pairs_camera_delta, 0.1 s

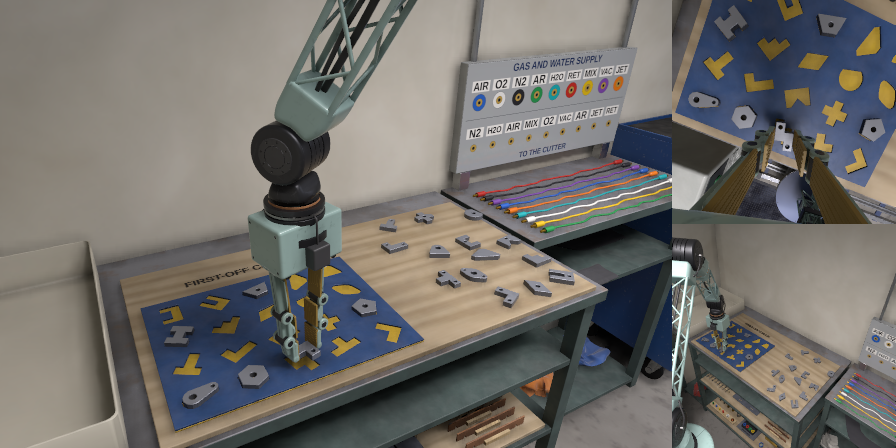R -58 195 851, 1 89 46, 74 -32 59, 35. Base. Camera 1485, 0 -89 -45

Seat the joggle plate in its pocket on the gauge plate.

position x=-1 y=+10 z=+5 rotation rx=-0.3 ry=-0.8 rz=+0.5 grip=-8 | base forward=+0 left=+0 turn_left=+0.0
